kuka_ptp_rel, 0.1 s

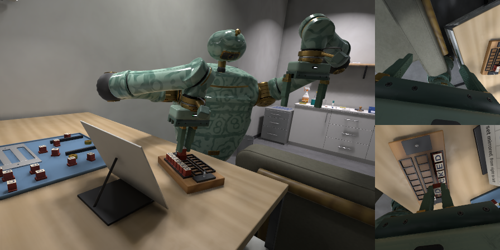R joints 111 44 -81 106 -135 138 -9, 510 -220 87, -8 -11 -99, 35 -93 8, 17. L joints 143 32 -97 94 164 -124 106, 513 143 231, 0 0 -100, 0 -100 0, 110. Torso joints 164. Base. Camera 1079 -331 301, -95 20 -24, 19 98 6

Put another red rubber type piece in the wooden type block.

R: PTP_REL {A1 -0.45, A2 -1.73, A3 -0.03, A4 -1.47, A5 -0.09, A6 -0.44, A7 0.87}
R: GRIP(12.6)
L: PTP_REL {A1 -0.04, A2 0.02, A3 0.00, A4 -0.05, A5 -0.02, A6 -0.02, A7 -0.05}
